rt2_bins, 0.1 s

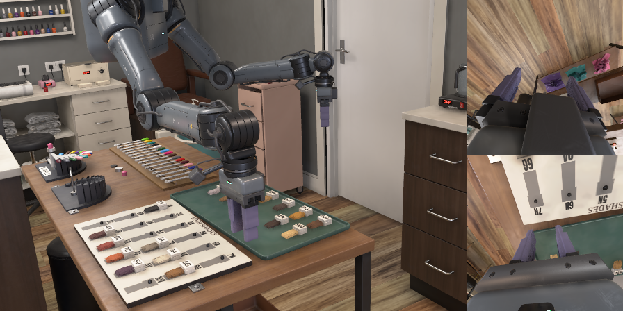R 431 -709 55, 0 0 -100, -61 79 0, 41. L 614 183 56, 0 0 -100, 0 -100 0, 94. Base. Camera 573 -1651 511, -15 94 -30, 99 14 -7

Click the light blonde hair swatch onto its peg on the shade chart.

0 142 140 128 128 128 128 144 128 128 128 128 128 128 0 128 128 128
